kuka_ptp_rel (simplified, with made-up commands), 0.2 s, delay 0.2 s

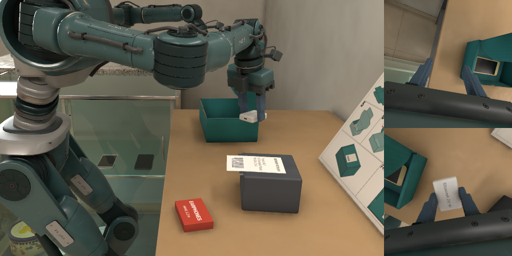R joints 80 37 -80 97 78 -83 22, 512 -127 938, 17 14 -98, 60 -80 -1, 43. L joints 85 75 -82 111 87 -69 36, 478 317 980, 36 -21 -91, -6 -98 21, 60. Torso joints 383. Base. Camera 260 -1001 1204, 10 94 -32, 99 -11 1

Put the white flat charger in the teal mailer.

R: PTP_REL {A1 0.13, A2 -4.36, A3 -0.54, A4 4.58, A5 -1.93, A6 -3.02, A7 14.71}
R: GRIP(38.5)
